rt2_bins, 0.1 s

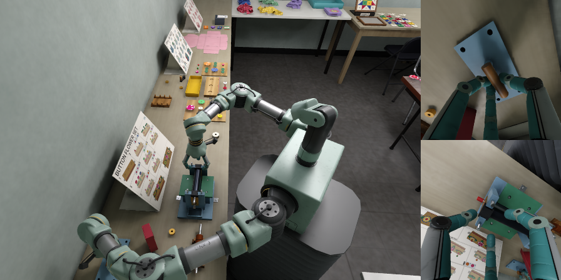R 451 46 170, 1 -2 -100, -50 87 -2, 57, tips 0 -37 147, 31 18 147, -32 19 147. L 504 531 45, 0 0 -100, 86 51 0, 8, tips 0 24 146, 5 -3 146, -4 -3 147. Base. Camera -21 620 1056, 41 -59 -70, -82 -57 0

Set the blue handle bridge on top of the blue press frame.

0 128 125 135 128 128 128 151 128 128 128 128 128 128 128 128 128 128 128 138 128 128 128 209 128 128 128 128 128 128 128 128 128 128 128 128
